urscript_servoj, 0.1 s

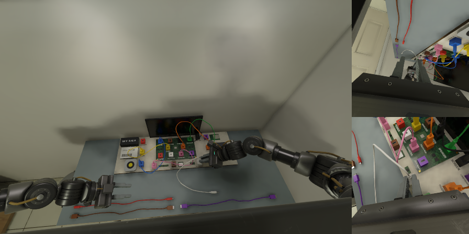R joints 27 44 -64 97 -39 -14 35, 412 -174 67, 16 59 -79, 96 -27 -1, 10. L joints 36 63 -97 117 -12 1 -152, 274 189 139, 6 -79 -61, 100 8 0, 29. Torso joints 918. Base. Head -5 52. Camera 125 -6 827, 61 -5 -79, -9 -100 0
servoj([0.4741, 0.7701, -1.1233, 1.6846, -0.6867, -0.2357, 0.6096]) # right
rq_move(233) # right
servoj([0.6307, 1.0979, -1.6972, 2.0474, -0.2052, 0.0088, -2.6471]) # left
rq_move(187) # left
set_torso([0.918])
set_base([0.000, 0.000, 0.0000])
set_head([-0.0865, 0.9059])

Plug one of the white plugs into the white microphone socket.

servoj([0.4735, 0.7594, -1.1282, 1.6645, -0.6839, -0.2386, 0.5990]) # right
rq_move(255) # right
servoj([0.6317, 1.0971, -1.6969, 2.0457, -0.2065, 0.0101, -2.6455]) # left
